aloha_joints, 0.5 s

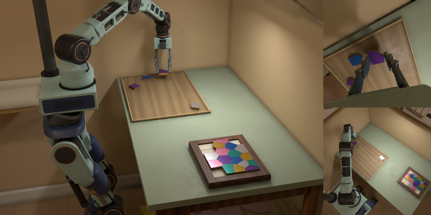R joints -41 66 12 56 -12 58 -27, 482 479 70, 0 1 -100, 98 -19 0, 49. Torso joints 414. Base. Camera 89 -1541 907, 16 87 -47, 98 -20 -3
[-0.715, 1.156, 0.207, 0.979, -0.216, 1.019, -0.466, 0.35, 0.414, 0.000, 0.000, 0.000]

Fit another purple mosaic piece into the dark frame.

[-0.564, 0.927, 0.108, 1.372, -0.107, 0.851, -0.170, 0.32, 0.414, 0.000, 0.000, 0.000]
